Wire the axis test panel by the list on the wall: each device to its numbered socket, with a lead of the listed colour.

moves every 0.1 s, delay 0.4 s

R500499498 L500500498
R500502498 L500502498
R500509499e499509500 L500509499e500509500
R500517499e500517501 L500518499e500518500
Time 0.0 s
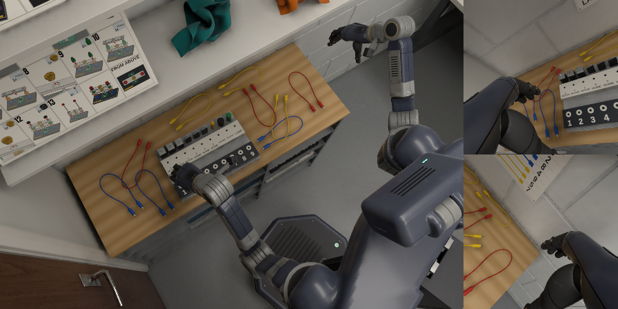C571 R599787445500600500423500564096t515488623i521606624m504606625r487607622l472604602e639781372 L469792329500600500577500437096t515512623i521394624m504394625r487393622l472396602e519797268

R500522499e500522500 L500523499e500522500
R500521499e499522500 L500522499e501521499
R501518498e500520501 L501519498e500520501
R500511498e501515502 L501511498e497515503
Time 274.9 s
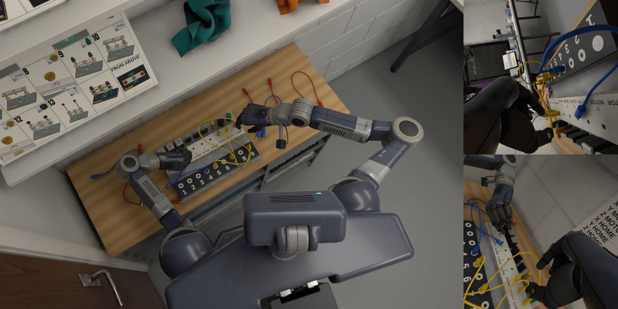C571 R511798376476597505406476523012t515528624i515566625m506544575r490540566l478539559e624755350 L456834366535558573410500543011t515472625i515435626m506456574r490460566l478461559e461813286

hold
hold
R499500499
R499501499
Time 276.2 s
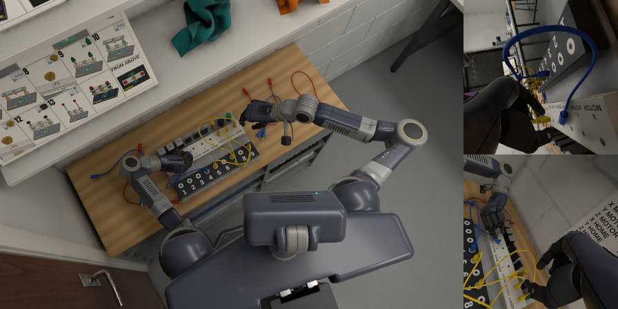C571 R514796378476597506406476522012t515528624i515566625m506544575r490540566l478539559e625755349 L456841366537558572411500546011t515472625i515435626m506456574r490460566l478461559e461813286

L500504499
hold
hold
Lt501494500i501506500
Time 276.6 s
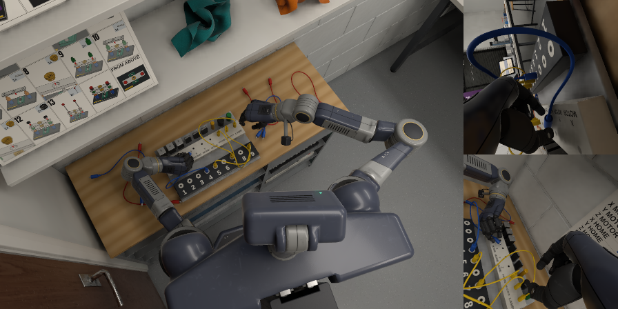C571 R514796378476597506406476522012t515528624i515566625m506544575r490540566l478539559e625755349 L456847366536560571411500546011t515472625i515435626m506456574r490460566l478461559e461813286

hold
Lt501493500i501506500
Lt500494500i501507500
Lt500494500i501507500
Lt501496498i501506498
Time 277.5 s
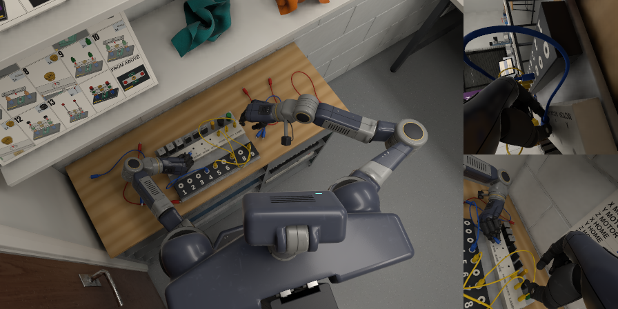C571 R514796378476597506406476522012t515528624i515566625m506544575r490540566l478539559e625755349 L456848366537560571411500546002t515465625i515440627m506456574r490460566l478461559e461813286

Lm500500497r500500497l501500498
Lm500500497l501499498
Lm500500497r500500497l500499498
L500495499499499501500
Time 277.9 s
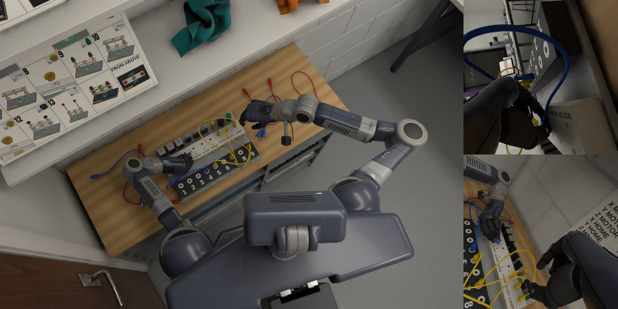C571 R514796378476597506406476522012t515528624i515566625m506544575r490540566l478539559e625755349 L456848366537560571411500546000t515464624i516441626m506456572r490460563l479460557e461813286

L500487500498497501500m500500497r500499497l500500498
L501481500497493502500t501488496i502513495m500500497l500499498
L501481499494488503500t501492498i502508497m500500497
L502484499492484503500m500500497r499499499l500499499
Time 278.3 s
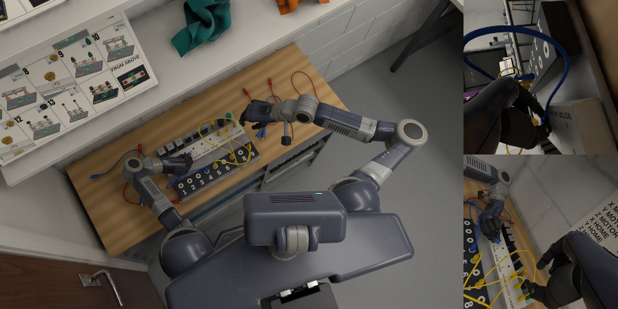C571 R514796378476597506406476522012t515528624i515566625m506544575r490540566l478539559e625755349 L456848366537560571411500546001t515464624i516441626m507456569r490460560l479460554e461813286

L503485499492483502500m500499498
L502486500492483502500r500498499
L502487500491483501500
L501488500491483500500
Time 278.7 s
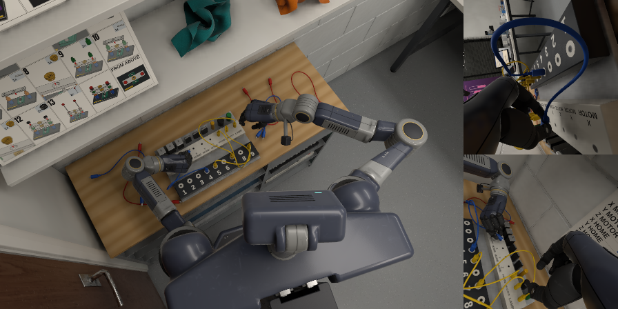C571 R514796378476597506406476522012t515528624i515566625m506544575r490540566l478539559e625755349 L456842366527565571407500536001t515465624i516441626m507456565r490459557l478459552e463814283

L502488500492484500500
L503489501492484500500
L504490502491483499500
L505491504491483498500
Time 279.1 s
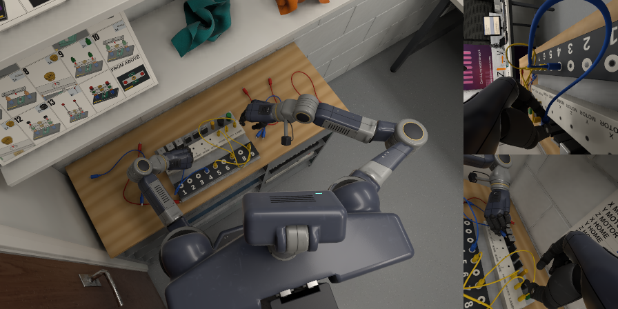C571 R514796378476597506406476522012t515528624i515566625m506544575r490540566l478539559e625755349 L456836366507575566401500511002t515465625i517441626m507455563r490457556l478458552e467815279

L506491505491484498500
L506493506491484498500
L506494506492483497500
L507495506492483496500
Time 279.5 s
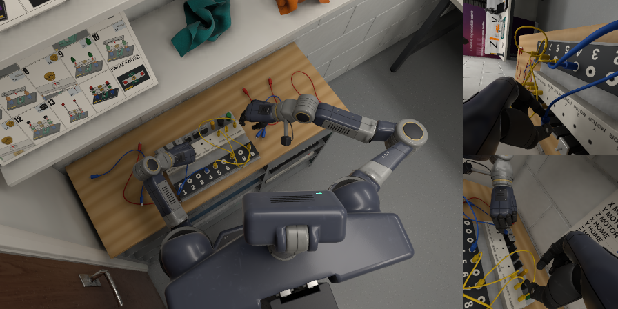C571 R514796378476597506406476522012t515528624i515566625m506544575r490540566l478539559e625755349 L456832367492583555401500486002t515465625i517441626m507455563r490457556l478458552e468816277

L507495505492483496500
L506495506493483495500
L506496506493483495500
L506497506493484494500t502491497i500508498
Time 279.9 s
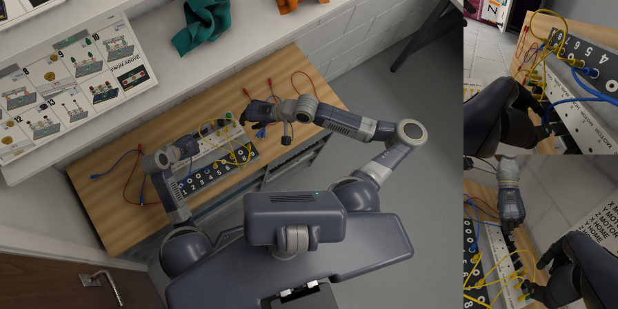C571 R514796378476597506406476522012t515528624i515566625m506544575r490540566l478539559e625755349 L459830369483590540408500462002t515465625i517441626m507455563r490457556l478458552e468815279

L506497506493484494500
L505497506494483494500
L506498506494483493500
L506498505495484492500
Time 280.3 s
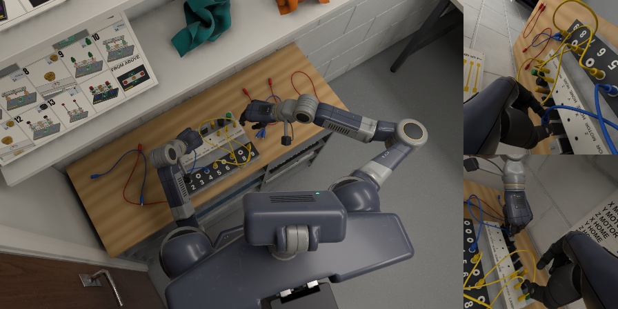C571 R514796378476597506406476522012t515528624i515566625m506544575r490540566l478539559e625755349 L461828371481595525421500439002t515465625i517441626m507455563r490457556l478458552e469815282

L505497506495484492500
L505498506496483492500
L505499505496483492500
L505499505497483492500
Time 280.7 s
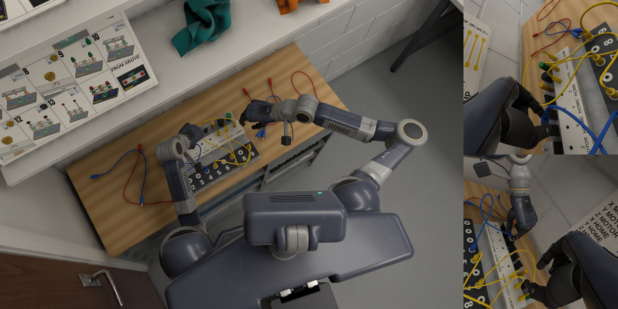C571 R514796378476597506406476522012t515528624i515566625m506544575r490540566l478539559e625755349 L464827374486599510438500421002t516464624i515440626m507455563r490457556l478458552e469814286

L504498505497484492500
L504498505498484491500
L505498505499483491500
L505500504499483491500
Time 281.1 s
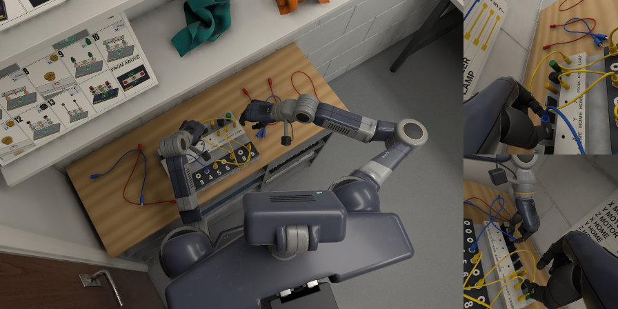C571 R514796378476597506406476522012t515528624i515566625m506544575r490540566l478539559e625755349 L467827376497600501460500409002t516464624i515440626m507455563r490457556l478458552e470813288

L505499504499484491500
L505499504500484491500
L506500505501483491500
L505500504501483491500
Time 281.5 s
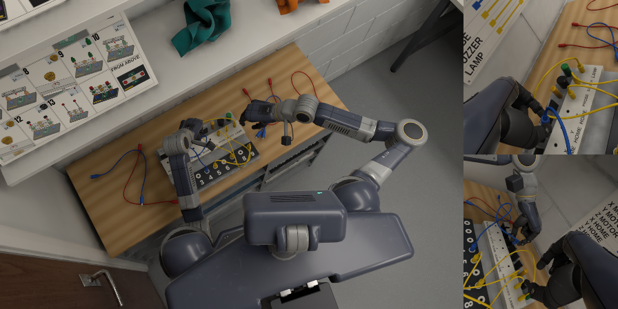C571 R514796378476597506406476522012t515528624i515566625m506544575r490540566l478539559e625755349 L470826379510599499484500401002t516464624i515440626m507455563r490457556l478458552e471813289

L505501504501483491500
L506502504502483491500
L506503504503484491500
L505504503504484492500
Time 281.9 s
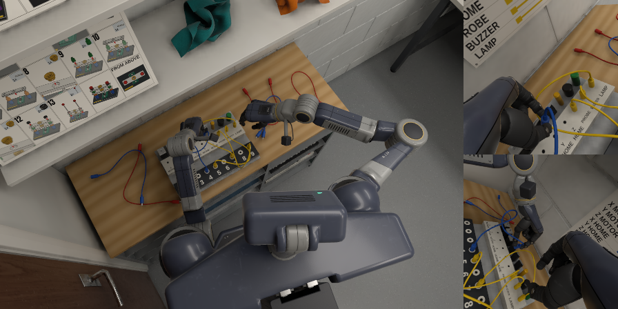C571 R514796378476597506406476522012t515528624i515566625m506544575r490540566l478539559e625755349 L473826382524597503509500400002t516464624i515440626m507455563r490457556l478458552e473814287

L504507502504483492500
L503510500504483492500t500492498i501510497
L501511498505483492500
L500512497506483492500
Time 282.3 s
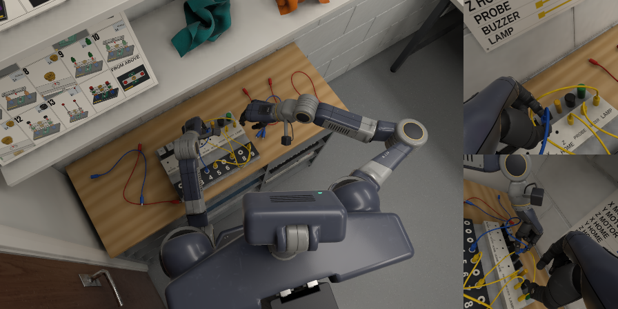C571 R514796378476597506406476522012t515528624i515566625m506544575r490540566l478539559e625755349 L476827384535593513534500406002t516464624i515440626m507455563r490457556l478458552e474815283

L499514497506484493500
L499517497505486494500
L500520498504490496500
L501516498502495498500
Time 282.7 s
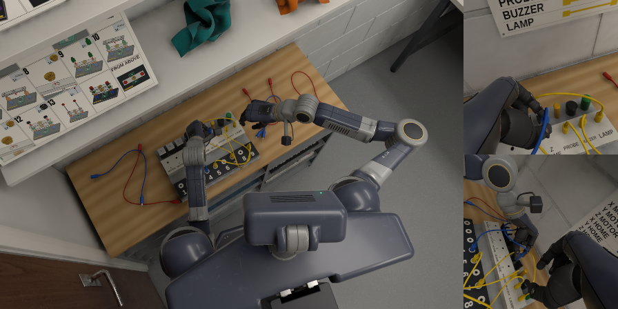C571 R514796378476597506406476522012t515528624i515566625m506544575r490540566l478539559e625755349 L477831386541587528556500417002t515465624i516440626m507455563r490457556l478458552e474816276

L500508498501498499500
hold
L500499499
hold
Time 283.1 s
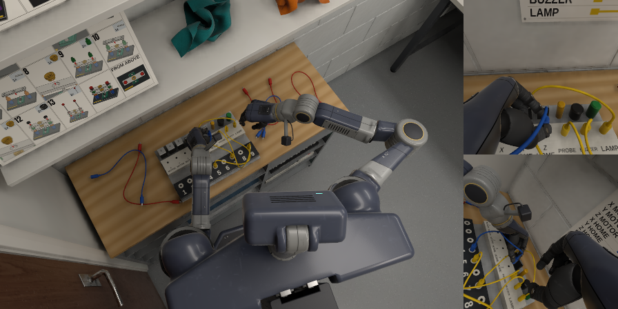C571 R514796378476597506406476522012t515528624i515566625m506544575r490540566l478539559e625755349 L477838386541581543572500430002t515465625i516441626m507455563r490457556l478458552e473817268

L500500499500500501500
L500502499499500503500
L500504499
L500504499499500501500
L500505498
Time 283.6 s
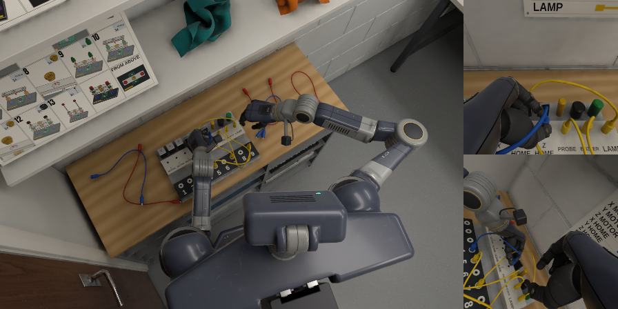C571 R514796378476597506406476522012t515528624i515566625m506544575r490540566l478539559e625755349 L477840385541580544573500432002t515465625i516441626m507455563r490457556l478458552e473817267

L500507498
L499507498
Lt501490497i502510497
Lt501488496i502512496
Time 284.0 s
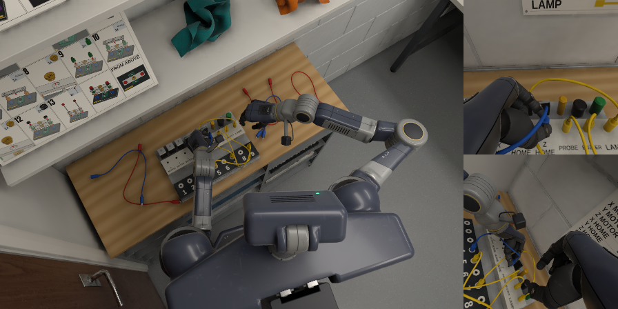C571 R514796378476597506406476522012t515528624i515566625m506544575r490540566l478539559e625755349 L477842385539582543573501432002t515465625i516441626m507455563r490457556l478458552e473817267

Lt501487496i502514496l500500499
L500503498t501485495i502516494
L500505497t502479492i504522491
L499508497t502474489i505526488
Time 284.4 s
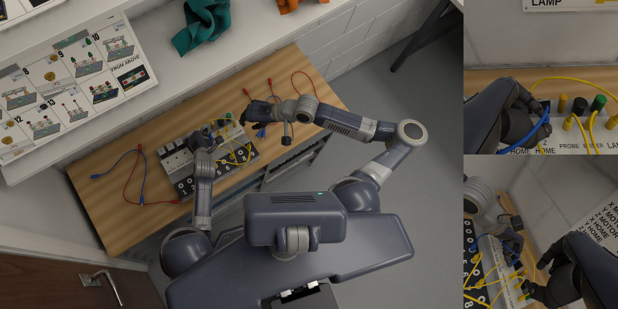C571 R514796378476597506406476522012t515528624i515566625m506544575r490540566l478539559e625755349 L477843385539581543573502432002t515465625i516441626m507455563r490457556l478458552e473817267

L499511496
L499512496t502474489i503526488
L499513496
hold
